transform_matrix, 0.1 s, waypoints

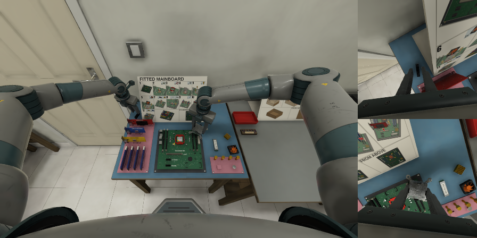R 557 -117 79, 0 -1 -100, -53 -85 0, 56. L 717 294 57, 20 -7 -98, -35 -94 0, 29. Base. Head 0 52. Camera 132 1 722, 61 0 -79, 0 -100 0
right matrix: 0.850 -0.527 0.005 0.557 -0.527 -0.850 -0.008 -0.117 0.008 0.004 -1.000 0.079; gripper: 0.056
left matrix: 0.917 -0.347 0.199 0.717 -0.340 -0.938 -0.070 0.294 0.211 -0.004 -0.978 0.057; gripper: 0.029
base: 0.000 0.000 0.000
head: -0.001 0.906

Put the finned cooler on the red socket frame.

right matrix: 0.996 -0.093 0.005 0.526 -0.093 -0.996 0.002 -0.029 0.005 -0.002 -1.000 0.078; gripper: 0.046
left matrix: 0.921 -0.339 0.191 0.717 -0.334 -0.941 -0.064 0.294 0.201 -0.005 -0.979 0.056
head: 0.007 0.897
